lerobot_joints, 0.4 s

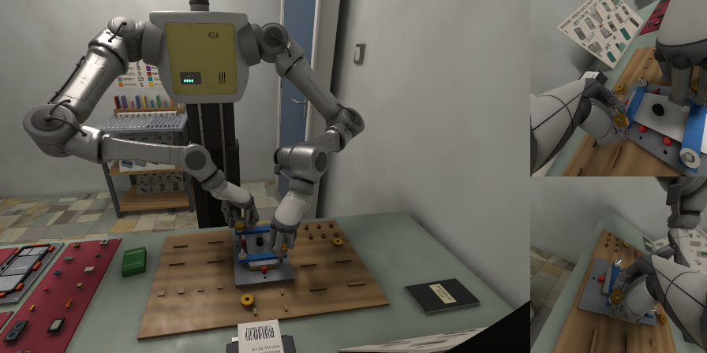R joints 53 29 -89 109 33 -45 29, 464 85 77, 1 -2 -100, 26 97 -1, 27, tips 15 27 134, 26 70 135, 6 72 135, -11 44 70. L joints 22 44 -46 110 35 -55 19, 575 188 79, -2 0 -100, -80 61 1, 27, tips 15 -29 134, 26 -72 135, 6 -72 135, -11 -44 69. Torso joints 842. Base. Camera 1088 64 544, -88 14 -45, 15 99 1
{"right_j1.pos": 52.9, "right_j2.pos": 29.2, "right_j3.pos": -89.3, "right_j4.pos": 109.3, "right_j5.pos": 33.5, "right_j6.pos": -44.8, "right_j7.pos": 29.3, "right_grip.pos": 26, "right_thumb_x.pos": 14.8, "right_thumb_y.pos": 27.4, "right_thumb_z.pos": 134.1, "right_index_x.pos": 26.1, "right_index_y.pos": 69.8, "right_index_z.pos": 135.3, "right_middle_x.pos": 6.5, "right_middle_y.pos": 72.1, "right_middle_z.pos": 135.4, "right_ring_x.pos": -10.7, "right_ring_y.pos": 43.6, "right_ring_z.pos": 70.1, "left_j1.pos": 22.1, "left_j2.pos": 44.0, "left_j3.pos": -46.3, "left_j4.pos": 110.2, "left_j5.pos": 35.0, "left_j6.pos": -55.5, "left_j7.pos": 19.3, "left_grip.pos": 26, "left_thumb_x.pos": 14.9, "left_thumb_y.pos": -28.7, "left_thumb_z.pos": 134.4, "left_index_x.pos": 26.0, "left_index_y.pos": -71.7, "left_index_z.pos": 135.2, "left_middle_x.pos": 6.1, "left_middle_y.pos": -71.7, "left_middle_z.pos": 135.0, "left_ring_x.pos": -10.9, "left_ring_y.pos": -43.6, "left_ring_z.pos": 69.0, "t1.pos": 841.8, "forward.pos": 0.0, "left.pos": 0.0, "turn_left.pos": 0.0}

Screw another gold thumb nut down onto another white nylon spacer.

{"right_j1.pos": 50.7, "right_j2.pos": 29.0, "right_j3.pos": -87.3, "right_j4.pos": 109.9, "right_j5.pos": 30.9, "right_j6.pos": -47.4, "right_j7.pos": 32.6, "right_grip.pos": 8, "right_thumb_x.pos": 15.6, "right_thumb_y.pos": 35.6, "right_thumb_z.pos": 133.0, "right_index_x.pos": 25.1, "right_index_y.pos": 64.5, "right_index_z.pos": 134.2, "right_middle_x.pos": 6.5, "right_middle_y.pos": 66.9, "right_middle_z.pos": 134.4, "right_ring_x.pos": -10.7, "right_ring_y.pos": 43.5, "right_ring_z.pos": 70.6, "left_j1.pos": 23.3, "left_j2.pos": 45.5, "left_j3.pos": -47.9, "left_j4.pos": 110.0, "left_j5.pos": 37.7, "left_j6.pos": -53.1, "left_j7.pos": 15.8, "left_grip.pos": 19, "left_thumb_x.pos": 15.4, "left_thumb_y.pos": -32.8, "left_thumb_z.pos": 133.5, "left_index_x.pos": 26.0, "left_index_y.pos": -65.9, "left_index_z.pos": 135.4, "left_middle_x.pos": 6.9, "left_middle_y.pos": -67.5, "left_middle_z.pos": 134.2, "left_ring_x.pos": -10.9, "left_ring_y.pos": -43.6, "left_ring_z.pos": 70.9, "t1.pos": 841.7, "forward.pos": -0.1, "left.pos": 0.0, "turn_left.pos": 0.0}
